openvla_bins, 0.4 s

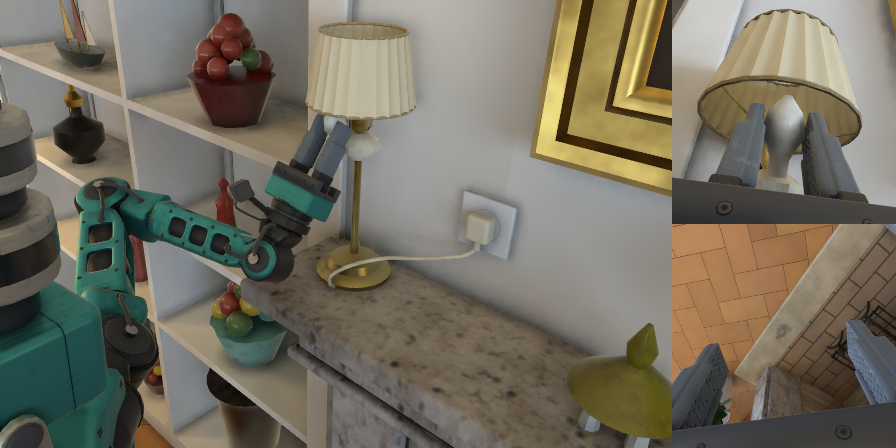R 169 427 365, -2 89 46, -3 -46 89, 94. L -6 -134 833, 44 -90 -5, 66 36 -66, 31. Camera 1659, 2 -89 -46

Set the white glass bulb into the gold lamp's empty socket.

128 128 128 128 128 128 255 137 123 122 142 101 101 75
